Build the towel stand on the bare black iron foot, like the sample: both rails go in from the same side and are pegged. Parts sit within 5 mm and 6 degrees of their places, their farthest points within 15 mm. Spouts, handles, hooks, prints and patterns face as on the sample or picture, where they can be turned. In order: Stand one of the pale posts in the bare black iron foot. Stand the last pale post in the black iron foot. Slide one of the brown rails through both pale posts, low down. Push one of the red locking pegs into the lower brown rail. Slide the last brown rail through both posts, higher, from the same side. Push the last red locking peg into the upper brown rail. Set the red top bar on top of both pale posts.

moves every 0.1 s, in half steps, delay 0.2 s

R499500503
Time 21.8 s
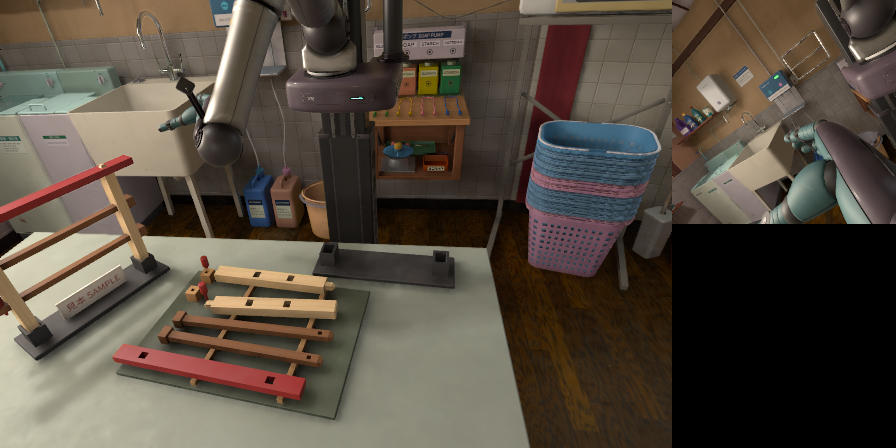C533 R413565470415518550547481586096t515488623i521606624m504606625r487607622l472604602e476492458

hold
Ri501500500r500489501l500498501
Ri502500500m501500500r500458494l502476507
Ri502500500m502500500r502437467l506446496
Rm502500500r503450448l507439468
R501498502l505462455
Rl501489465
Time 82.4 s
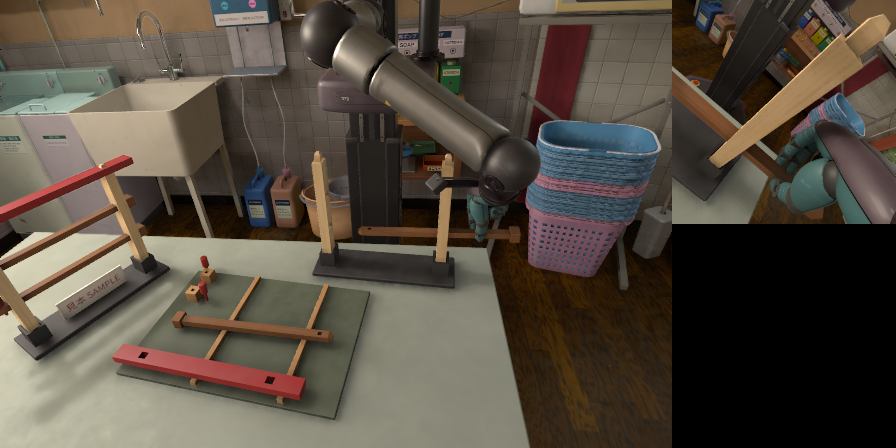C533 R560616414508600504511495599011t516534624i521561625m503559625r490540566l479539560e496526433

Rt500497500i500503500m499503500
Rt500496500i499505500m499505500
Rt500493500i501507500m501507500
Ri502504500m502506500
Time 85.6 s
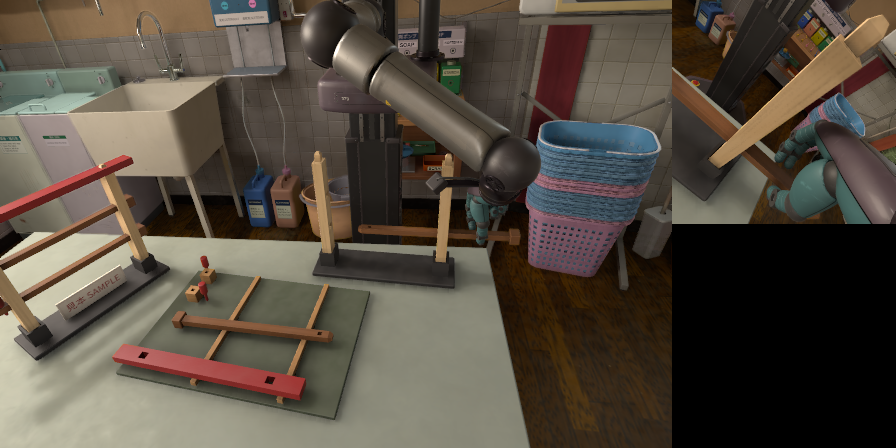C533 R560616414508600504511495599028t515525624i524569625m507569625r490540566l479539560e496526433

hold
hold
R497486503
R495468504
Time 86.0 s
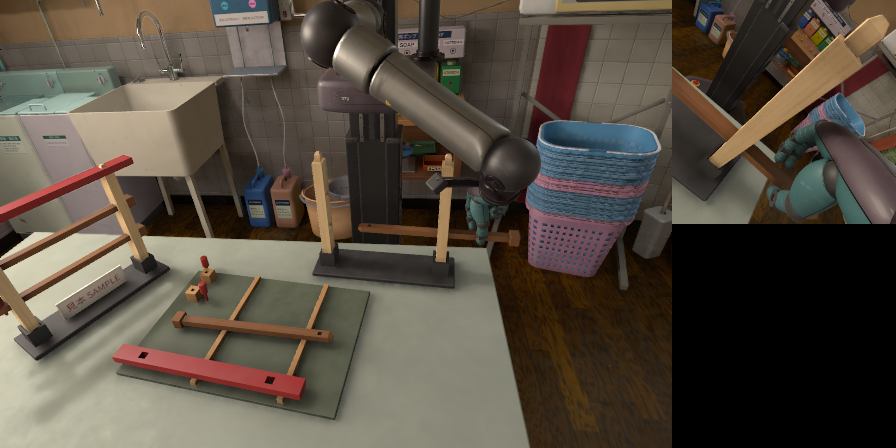C533 R560616414508600504511495599028t515525624i524569625m507569625r490540566l479539560e496526433

R491434510500502500500
R489404516e474444516
R483374521501502502500e468424525
R479356527502504504500e465418531
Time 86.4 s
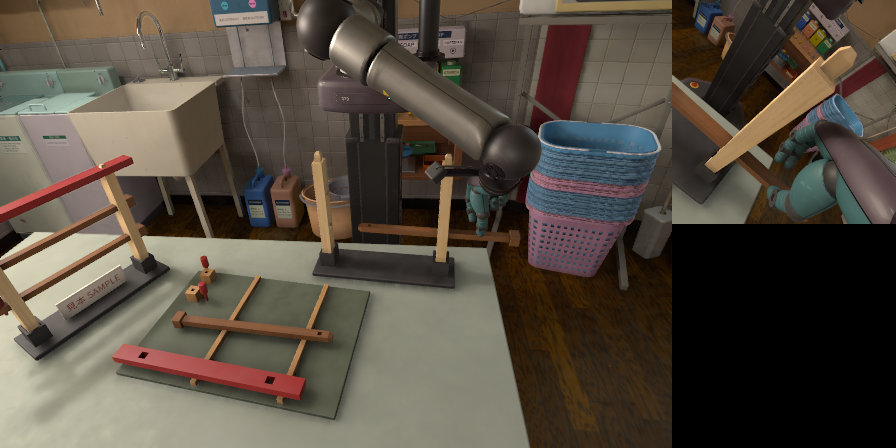C533 R559607415508600504512495599028t515525624i524569625m507569625r490540566l479539560e494520435

R472348530502504505500
R464348533502506505500
R452358535502508504500
R438376534500510500500
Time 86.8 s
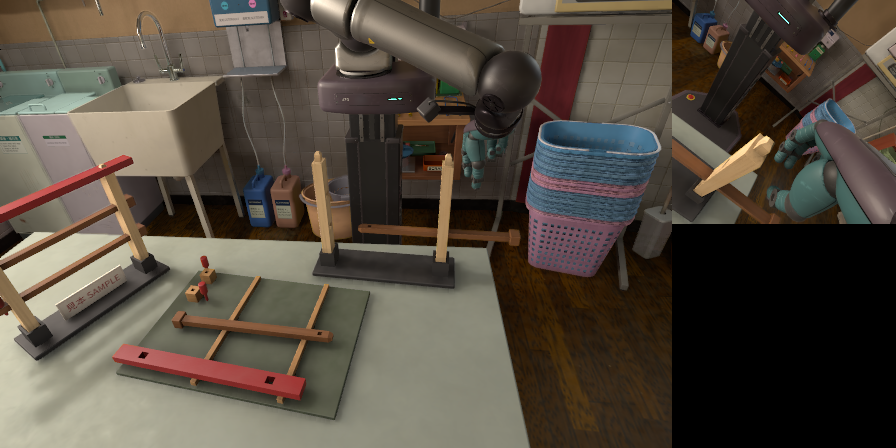C533 R556585419506600505514495599028t515525624i524569625m507569625r490540566l479539560e489509439

R420420531498510495500
R408470525493510490500
R408534515492510486500
R417584506491508484500
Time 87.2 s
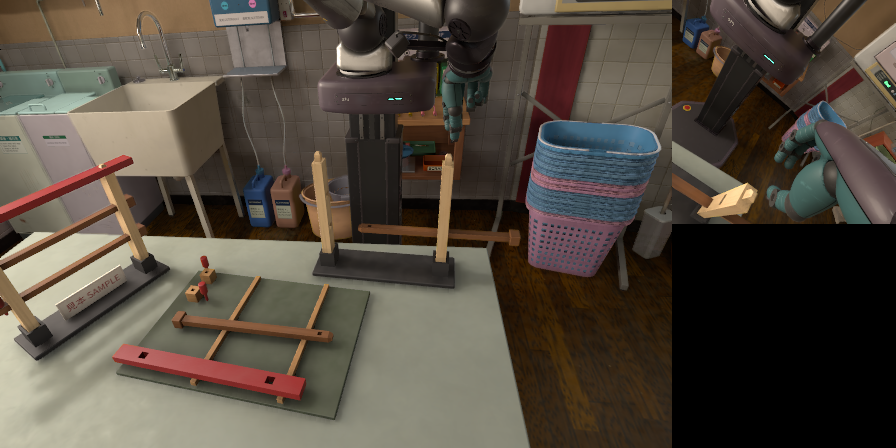C533 R545566424507600503519496598028t515525624i524569625m507569625r490540566l479539560e479494450

R434622499492506486500
R447640495492504488500
R462650493494504492500e462586484
R473650492495502494500e476592476
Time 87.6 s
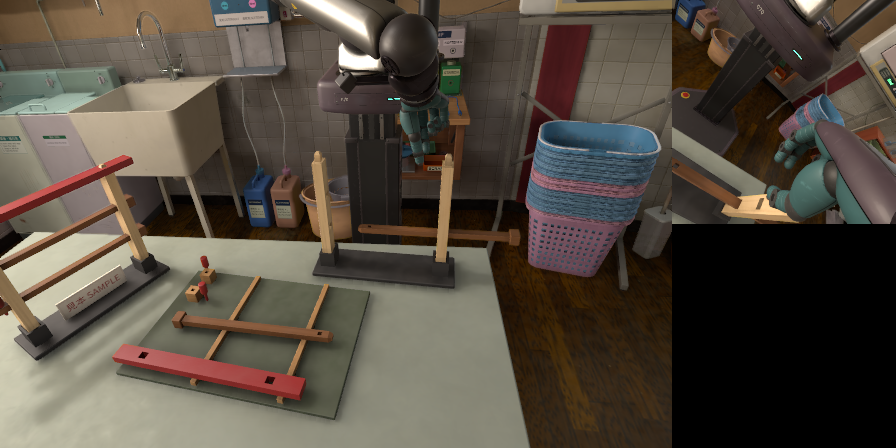C533 R531584424517599497524499597028t515525624i524569625m507569625r490540566l479539560e463500457

R486638493e491586471
R494620496e501574473
R499590498
R500564500
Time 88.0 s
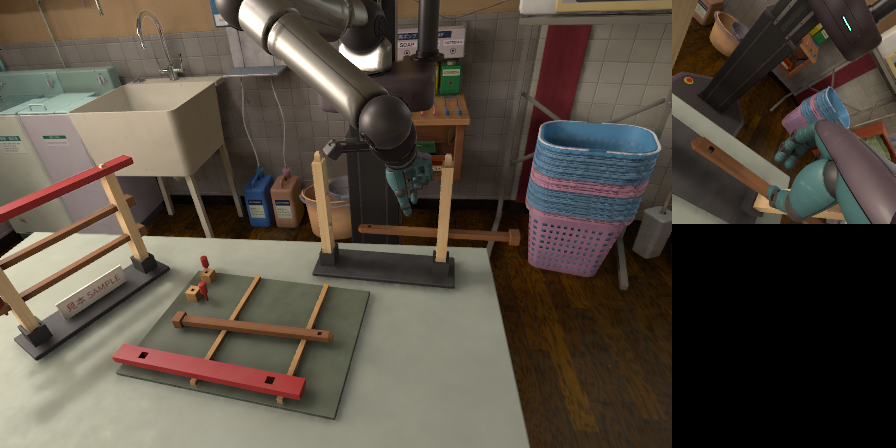C533 R528609422519598495524500597028t515525624i524569625m507569625r490540566l479539560e460515452

R502538499
R501522502
R501508502
hold
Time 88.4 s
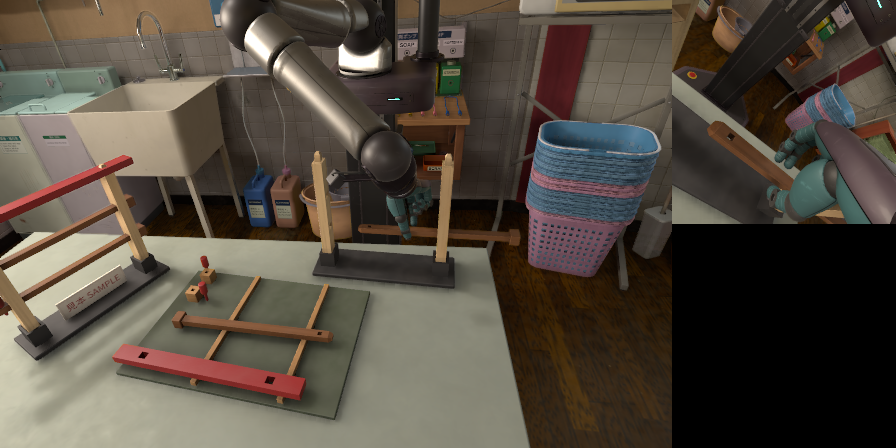C533 R528618422519598495524500597028t515525624i524569625m507569625r490540566l479539560e462521450

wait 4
R500500500
hold
R501500502
hold
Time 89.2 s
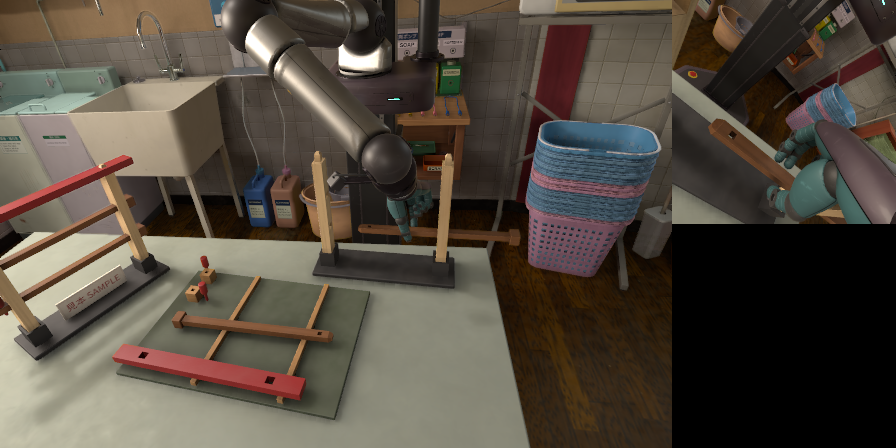C533 R528618422519598495524500597028t515525624i524569625m507569625r490540566l479539560e462521450

hold
Rt500510500i498493500m497492501
hold
Ri498493500m498491500
Ri499495500
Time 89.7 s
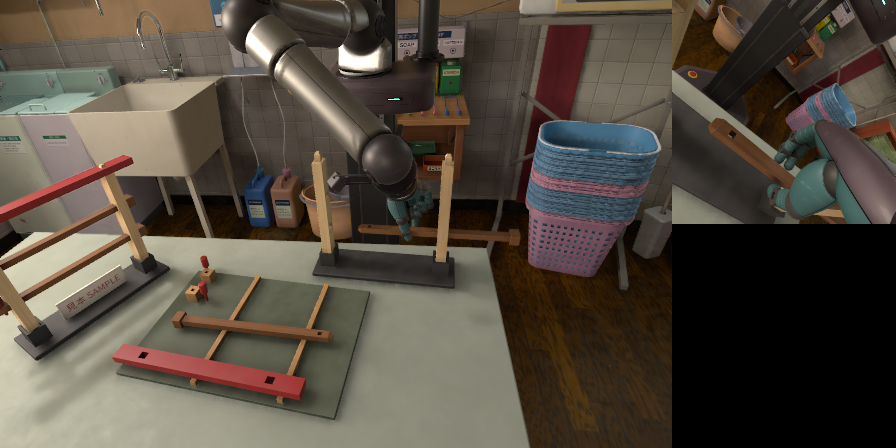C533 R528618422519598495524500597020t515530624i523565625m505565626r490540566l479539560e462521450

Rt500504500i499494500m501494499
Rt501507500i499492500m501492498
Rt501510498i499492499m501490497
Rt501513497i499491498m500490496
